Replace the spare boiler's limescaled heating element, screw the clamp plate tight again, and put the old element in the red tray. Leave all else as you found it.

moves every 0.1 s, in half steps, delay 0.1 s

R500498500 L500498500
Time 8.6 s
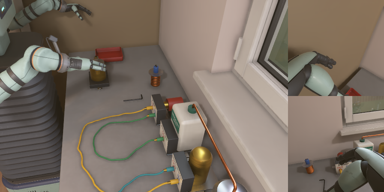C539 R452624440521561576597498475080t513490603i518589604m503590605e360625379 L418628578579557478474498403081t513510603i518411604m503411605e311633551

B499497500
B498489500
B496477500
B493466500
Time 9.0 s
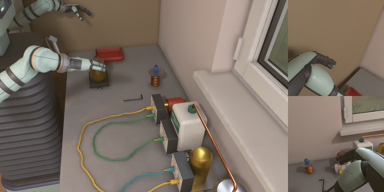C539 R452624439521562576597498475080t513490603i518589604m503590605e360625377 L418629576579557477474497403081t513510603i518411604m503411605e311633549

B491457500
B489449500
B488443500
B487439500
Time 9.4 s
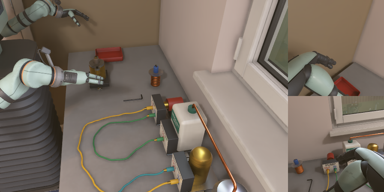C539 R452624417521561576597498475080t513490603i518589604m503590605e360625358 L419628554579557478474498403081t513510603i518411604m503411605e311633530

B487437501
B487436501
B487438500
B488443500
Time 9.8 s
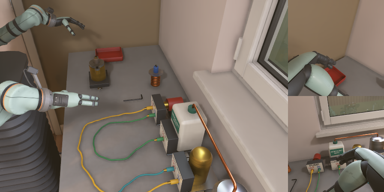C539 R452624392521561576597498475080t513490603i518589604m503590605e360625330 L418628529579557478475498403081t513510603i518411604m503411605e311633502

B490449500
B491457500
B493467500
B495478500
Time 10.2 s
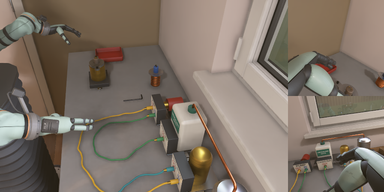C539 R452624366521561576597498475080t513490603i518589604m503590605e360626307 L419628503579557478475498403081t513510603i518411604m503411605e311633479

B498488500
hold
hold
hold
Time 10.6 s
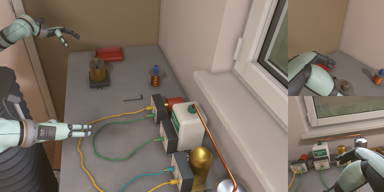C539 R452624362521561576597498475080t513490603i518589604m503590605e361626301 L419628499579557478475498403081t513510603i518411604m503411605e311633473

hold
hold
hold
hold
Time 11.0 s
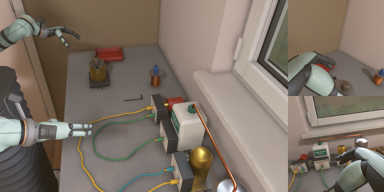C539 R452624362521561576597498475080t513490603i518589604m503590605e361625301 L419628500579557478474498403081t513510603i518411604m503411605e311633472

hold
hold
L501498498502502501500
L510498490508512503500
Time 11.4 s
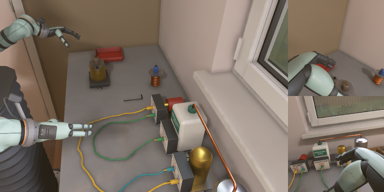C539 R452624363521561576597498475080t513490603i518589604m503590605e360625301 L419628500579558478474498403081t513510603i518411604m503411605e311633472

L522498477518530509500e510496540
L533500465532550514500e519492561
L539504457544566518500e527482585
L536506454556578521500e535470605
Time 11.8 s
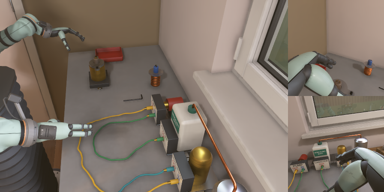C539 R452624362521561576597498475080t513490603i518589604m503590605e361626301 L424629493566568469448512415081t513510603i518411604m503411605e314632480

L529508457566590521500e542456615
L521510468575596520500e547442621
L512510487577596517500e551426619
L506506505575592516500e551412609
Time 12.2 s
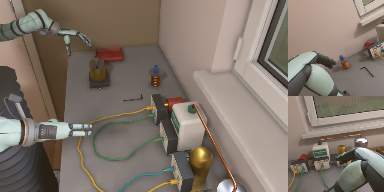C539 R452624363521561576597498475080t513490603i518589604m503590605e360625301 L429633485534592479407529478081t513510603i518411604m503410605e323623504

L502498521572584513500e546404596
L498492533563574512500e539404578
L497488538553564509500
L498484536540550507500
